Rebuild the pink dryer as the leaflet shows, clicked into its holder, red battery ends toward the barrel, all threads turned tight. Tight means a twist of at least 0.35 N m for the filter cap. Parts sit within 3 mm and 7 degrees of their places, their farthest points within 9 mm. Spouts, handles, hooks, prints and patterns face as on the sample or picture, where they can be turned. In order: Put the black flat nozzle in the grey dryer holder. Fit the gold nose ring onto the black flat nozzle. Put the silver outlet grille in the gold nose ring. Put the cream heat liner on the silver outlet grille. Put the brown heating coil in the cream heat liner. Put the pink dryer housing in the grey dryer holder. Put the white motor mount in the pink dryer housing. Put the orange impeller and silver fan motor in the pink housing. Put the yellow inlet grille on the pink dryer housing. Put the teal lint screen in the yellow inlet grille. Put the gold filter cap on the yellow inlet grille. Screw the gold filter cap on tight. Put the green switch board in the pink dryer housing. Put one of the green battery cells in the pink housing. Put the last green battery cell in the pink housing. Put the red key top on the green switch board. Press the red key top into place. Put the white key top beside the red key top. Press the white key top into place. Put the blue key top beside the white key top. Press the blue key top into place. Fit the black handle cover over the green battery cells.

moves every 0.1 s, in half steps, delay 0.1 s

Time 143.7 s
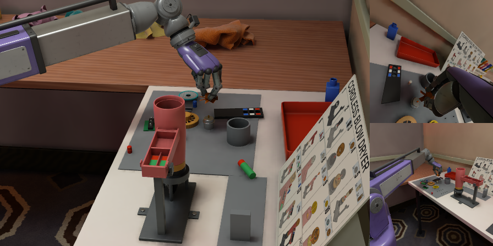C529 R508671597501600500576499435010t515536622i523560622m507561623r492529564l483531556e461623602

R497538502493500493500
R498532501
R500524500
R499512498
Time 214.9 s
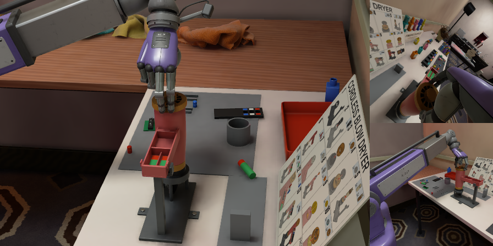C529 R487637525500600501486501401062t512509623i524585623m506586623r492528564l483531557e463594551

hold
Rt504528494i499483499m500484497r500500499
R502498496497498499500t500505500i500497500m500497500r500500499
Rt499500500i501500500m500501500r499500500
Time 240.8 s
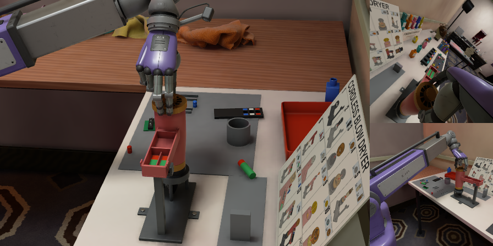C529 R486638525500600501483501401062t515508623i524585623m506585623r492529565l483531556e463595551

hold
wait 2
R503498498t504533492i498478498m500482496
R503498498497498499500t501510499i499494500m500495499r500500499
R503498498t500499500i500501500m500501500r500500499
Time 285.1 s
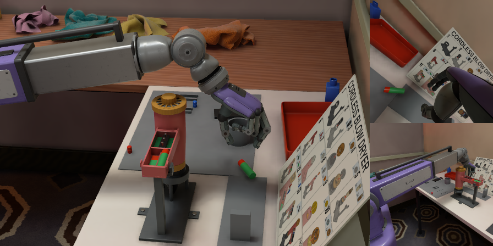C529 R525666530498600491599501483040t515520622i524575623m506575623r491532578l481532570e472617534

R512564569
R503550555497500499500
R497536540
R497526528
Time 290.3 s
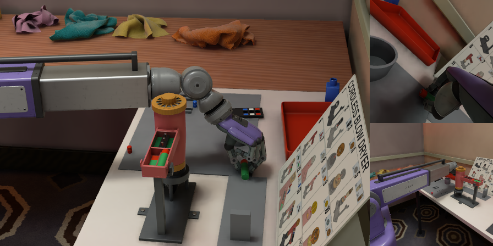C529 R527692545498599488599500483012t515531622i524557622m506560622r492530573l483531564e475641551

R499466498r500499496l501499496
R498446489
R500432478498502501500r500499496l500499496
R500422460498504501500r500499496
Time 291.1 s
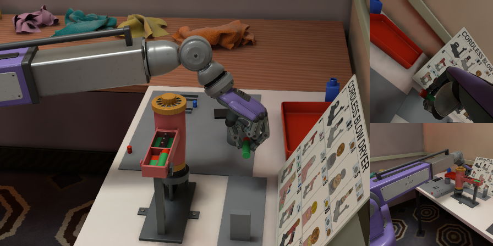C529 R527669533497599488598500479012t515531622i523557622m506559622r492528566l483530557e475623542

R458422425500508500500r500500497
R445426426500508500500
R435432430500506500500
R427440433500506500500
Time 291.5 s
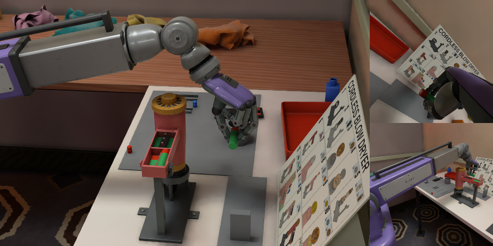C529 R516653517497599488597500474012t515531622i523557622m506559622r492528564l483531557e465608528

R420444436498506501500
R413452440498506501500
R408458443498506501500
R404466445500506500500
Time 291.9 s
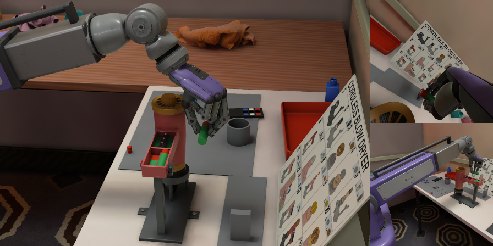C529 R502644506497599488596500471012t515531622i523557622m506559622r492528564l483531557e454601521

R405476450500506500500
R414492460
R428506466498504501500
R450516478
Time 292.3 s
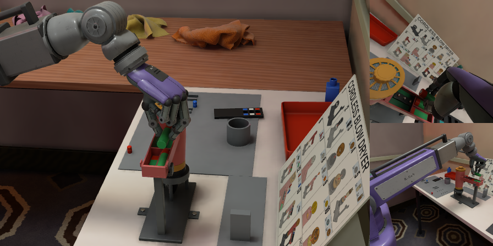C529 R485640497497599488595499468012t515531622i523557622m506559622r492528564l483531557e437598515

R471522488
R488518496
R496508498t501519493
hold
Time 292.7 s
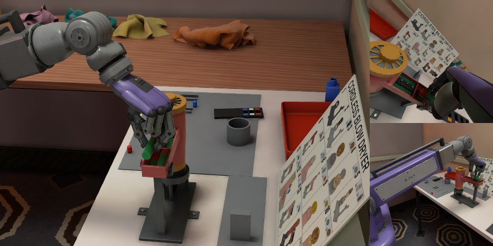C529 R479644495496599488594499467012t515531622i523557622m506559622r492528564l483531557e431602513

hold
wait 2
R497500499
hold
R500500500
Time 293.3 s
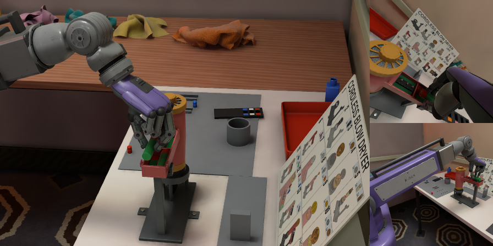C529 R479645495496599488594500467012t514531622i523557622m506559622r492528564l483531557e431602513

hold
hold
hold
R497500499
R497504499498498501500
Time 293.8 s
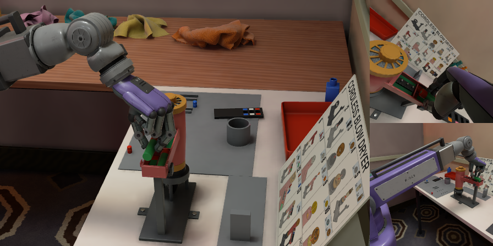C529 R480645495496599488594500467012t514531622i523557622m506559622r492528564l483531557e431602513

R500508500498494501500
R500510500496492501500
R500510500496494501500
R500506500
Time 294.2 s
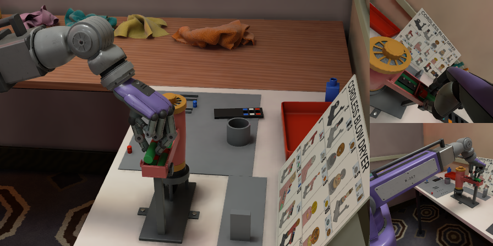C529 R480647495496599485596500471012t514531622i523557622m506559622r492528564l483531557e431604513

R500502500
hold
hold
R497498499t501517494i499490497m499492497
Rt500508498i500495499m500497499r500500499l501500500
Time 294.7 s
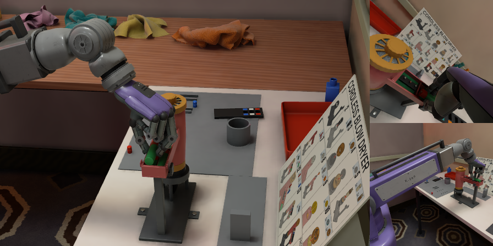C529 R480647495496599485596500471012t514531622i523557622m506559622r492528564l483531557e431605513

Rt500499500i499500500m501500500r500500501l501500500
Ri499501500m500501500r499500500l500500501
Ri499502501r500500499l500500501
Rt500500499m500501500r500500499
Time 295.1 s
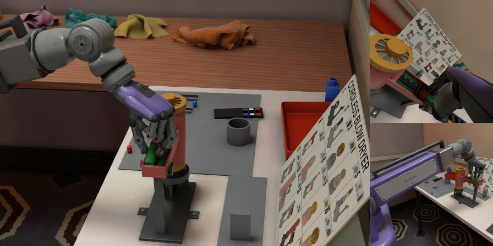C529 R480647495496599485596500471015t514529622i523558622m507560622r492528565l483531557e431605513

Rt500499500i500502501m500503500
Rt501495500i500507501m500506500r500500502l500500502
Rt501497500i501508500m500506500r499501506
Rt501499500i501507500l500500508
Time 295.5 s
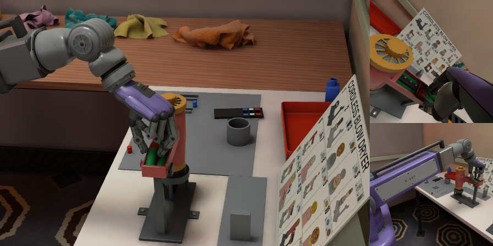C529 R480647495496599485596500471022t514527622i523563623m506564622r492528566l483531558e431605513

Rm500502501l500500505
Rr500502507l500501508
Rr500502506
Rm500501500l500501505
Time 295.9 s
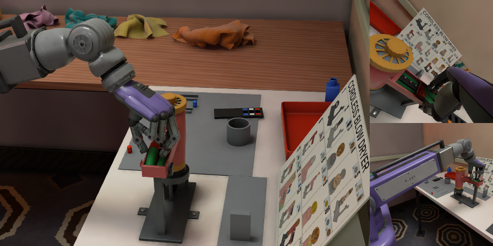C529 R480647495496599485596500471026t515527622i523568623m506568623r492530574l483531565e431605513

Rr500501502
Rl500501502
Rl500501502
R499496498t500497500i500504500m500503500l500501502
R497488499502498499500t500493500i500507500m500507500
R494482499506496498500
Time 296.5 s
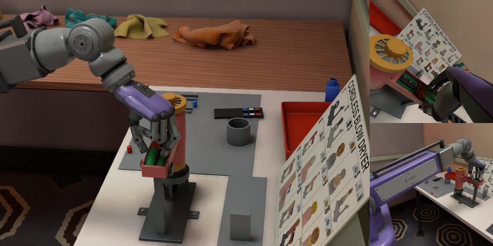C529 R480647495496599485596499471032t515524622i523571623m506571623r492532578l482532569e431604513

R491484497512490497500i500505500l500500501
R490490495517486496500
R488494496519486497500
R483494497517488496500l500500501
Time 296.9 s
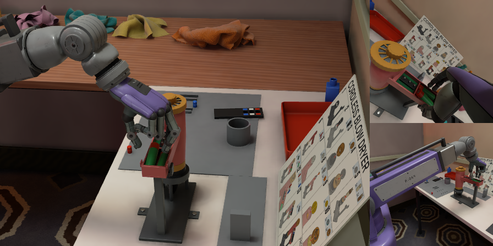C529 R479645495499600493598500478040t515520622i523575623m506575623r492532578l482532570e429602509

R475496498511492498500i500499500
R467500498504496499500
R468506499503498501500
R476512499
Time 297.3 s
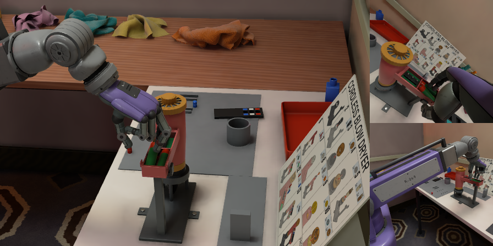C529 R473645495500600500599500483040t515520622i523575623m506575623r492532578l482532570e423603505

R487518499
R494520499
R496526501
R492530503
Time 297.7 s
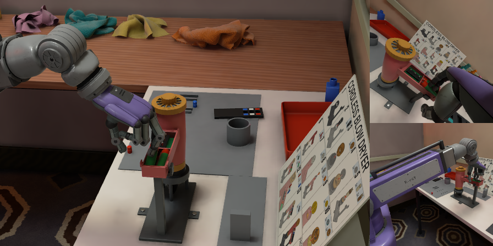C529 R472646495501600500599499483042t515520622i523578623m506576623r492532578l482532570e421604505

R491538501i500495500
R491542501i501494501m500498501
Ri501492501
R495540503i501490500m500495501
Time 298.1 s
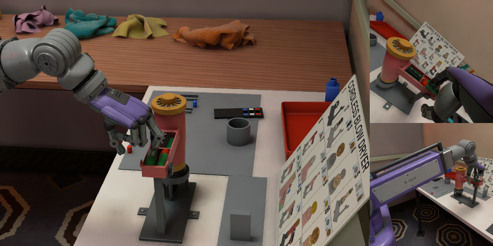C529 R471647495505600500598495482047t515520622i524583623m506580623r492532578l482532570e419607505

Ri500487500m500493500
Ri500485499m500492500
Ri500484499m500491500
Ri500482499m500491500
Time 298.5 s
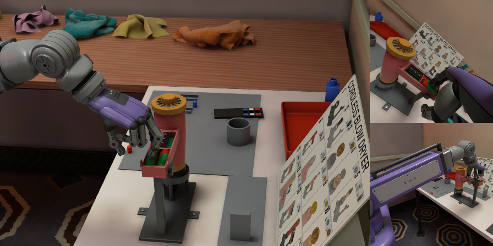C529 R471647495506600499598494482046t515520622i524582623m506579623r492532578l482532570e418607505

Ri500482498m500490500
R495536503i500481498m500490500
R498524504i500480498m500490500
R501508502i499480498m500490500
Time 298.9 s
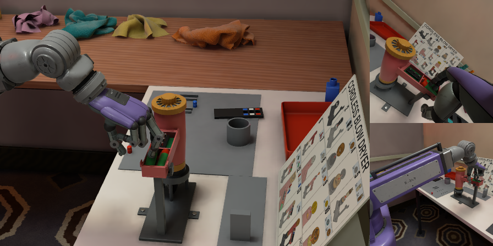C529 R471647495506600499598494482044t515520622i524580623m506578623r492532578l482532570e418607505

R499496503502498513500i499479498m500490500
R498484504m500491499
R495484503
Rm500504499
